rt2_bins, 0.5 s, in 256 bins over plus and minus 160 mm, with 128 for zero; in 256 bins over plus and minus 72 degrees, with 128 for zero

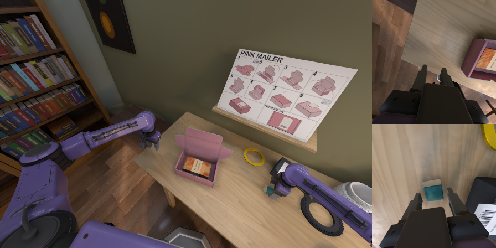R 456 -389 25, 0 0 -100, 93 -36 0, 64. L 501 292 155, 0 0 -100, -12 -99 0, 35. Base. Camera 130 18 768, 68 16 -71, 22 -98 0

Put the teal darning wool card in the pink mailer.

0 128 128 123 128 128 128 81 128 128 128 128 128 128 161 128 128 128
